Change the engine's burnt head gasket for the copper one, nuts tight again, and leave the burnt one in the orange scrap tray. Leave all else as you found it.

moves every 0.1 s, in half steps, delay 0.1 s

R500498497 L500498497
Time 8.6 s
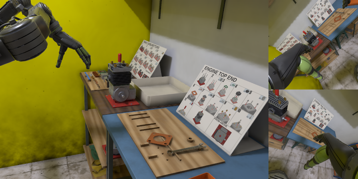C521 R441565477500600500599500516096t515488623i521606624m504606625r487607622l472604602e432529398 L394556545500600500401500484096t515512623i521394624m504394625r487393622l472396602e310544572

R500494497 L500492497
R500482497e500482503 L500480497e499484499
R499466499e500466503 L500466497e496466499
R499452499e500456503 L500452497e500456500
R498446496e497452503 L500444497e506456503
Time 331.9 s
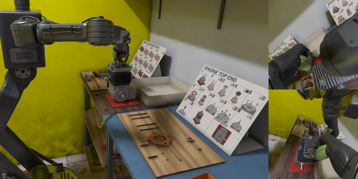C521 R479582559493598518492482598001t515536624i516559625m507545563r490542556l478542551e472528453 L490584581509600498407507465001t515464624i516441626m507455563r490458556l478458551e416556633

hold
R496498501500502500500t500508497i501492497r500501500 L497498501500502500500t501493498i501509497
R496498501500506500500t500502499i500498499 L497498501500506500500t500498499i500503499
R496498501500520500500t500499500i500501500r500499500 L496496501500520500500t500501500i500499500
R497498501498534499500t500497500i500503500r500499500 L496498501500534500500t500503500i500496500
R496498501496540501500i500503500 L497498501500540500500
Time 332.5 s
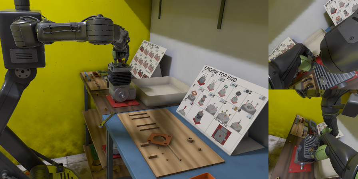C521 R479582559495598518503482598003t515534624i516560625m507545563r490542556l478542551e471523453 L490584581508600497403507475004t515466624i515439626m507455563r490458556l478458551e414556635

R494498500496542501500e495456515 L497498501500542500500
R496498501495544502500t501498500m500500502r500500502l500499501 L499498504500544500500m500500502r500501501l500501501
R497498501495546502500m500498504r500500504l501497503 L499498502500544500500t500501500r500503503l501502503e482490519
R497496501495550502500t500498500m500497505r500499503l501498505 L500498500500548500500m500501507r500501506l501502505e487476519
R497498501494562504500m500500505r500499506 L498500499499562502500t500502501m500501504r500501505l500500504e487452523
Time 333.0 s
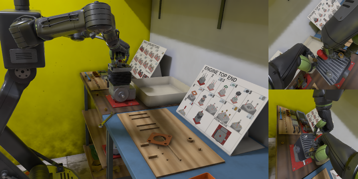C521 R479582559500599514542487590007t515531624i516563625m507544566r490541559l478539553e471516457 L490584581506600494402507517007t515468624i516437626m507455564r490460558l479460553e409553641

R497498501494574504500m500500504l500500502 L497498501499574502500m500502505l500500502e495454515
R497496503494580504500i499500500r500500504l500501503 L501496504500578500500m500501504r500500502l500500502
R497498503497584503500m500500502r500500502l500500503e510490584 L501496503498582499500m500501504r500500502
R497498501499586502500m500500502r500500502 L501498498498584499500r500500502
R496498499499592502500e499490602 L499498497500592500500m500500502r500500502l500500502
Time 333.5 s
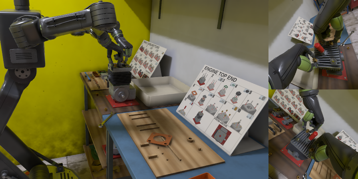C521 R479582559504600509592493540008t515530624i515563625m507543571r490540565l478539558e474515475 L490584582500600492436506577008t515470625i516437626m507457572r490460564l478460557e412549639

R496500499497598501500m499500502l501500501 L499498496502600501500r500500502
R496498499497592501500m499500502 L499496496501592498500m499499501
R494500500499578502500 L497496497499578497500m499499501l501500501e560470424
R494500498498550499500 L497496497500550500500
R496498499498520499500m500501501 L499496497502520501500
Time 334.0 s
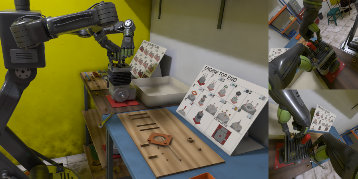C521 R479582559508600503592494462008t515530624i515564625m506543573r490540566l479539559e472517497 L490584581494600494511507599008t515470625i516437626m506457574r490460566l478461559e428544621

L496498499
hold
hold
hold
L498500499
R501500496 L500500500
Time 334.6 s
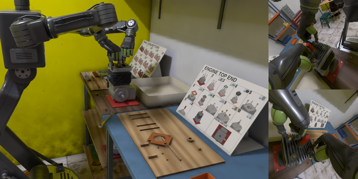C521 R479582559508600502590493458008t515530624i515564625m506544574r490540566l479539559e472517498 L490584581493600495515506599008t515470625i516437626m506457574r490460566l479461559e428544620

hold
R499498497 L498498499
hold
hold
R498498499500506500500t500504500i500495500 L496498499501516498500t500494500i500506500
R496498499500510500500 L496498499501528498500
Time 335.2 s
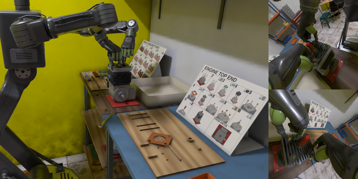C521 R479583559508600502590493457008t515530624i515563625m506544574r490540566l479539559e472517498 L490585582493600495517506598008t515470625i516437626m506457574r490460566l479461559e429543618

Ri500495500 L499498497500520500500t500494500i500501500
R499498497500498500500t500503501i500499500 L498498499500502500500t500495500
R498498499500482500500t500499500i500498499 L496498501500482500500t500499499i500505499
R498498499500466500500t501505498i501494498m500500499r500500499e504488472 L496498501500466500500t500494498i501511498m500500499r500500499l500500499
R499498497500444500500t501510496i502489496m500500497r500500497l500500498 L496498501500440500500t501490496i502516495m500500497r500500497l500500497e457514572
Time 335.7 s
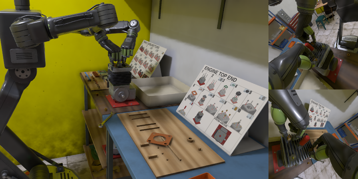C521 R479583559508600502593494463003t515533625i516559625m506544574r490540566l479539559e472516495 L491585582493600495519506598002t515464625i515439626m506456574r490460566l479461559e428544620

R499498497502422501500t501512496i502487496 L496498501500418500500t502487496i503517494
R499498497502412501500m500500497r500500497l501500497 L495498502500408500500i503515494m500500497r500500497
R499496497501410498500m500500497r500500497e503500403 L496498501498404499500m500500497r500500497l501499498
R498498499501414498500m500500497l501501498 L494498500499408497500m500500497l501499498
R498498499503422499500i502489496m500500497r500500497l500500498 L494498500499416497500m500500497r500500497l501499498
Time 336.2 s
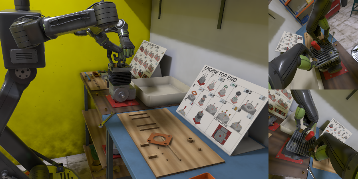C521 R479583558504600507593493536001t515535624i516558625m506544570r490540562l479539556e474515472 L491585582499600492444506583000t514464624i517441626m506456570r490460562l479460556e411545641

R499498497505426498500e492510423 L494498498498422499500m500500497r500499497l500500498
R499498497506426496500m500500497r500501497l500500498 L494498498498424499500e489512507
R497498497507428494500 L495498496500426500500t503487495i501514495m500500497r500499497l500500498e501546492
R499498497508438496500e488488468 L497498497500436500500e511548481
R499498497507450498500m500500497r500501498l500501498 L496498499501448498500t504487495m500500497r500499498l500499498
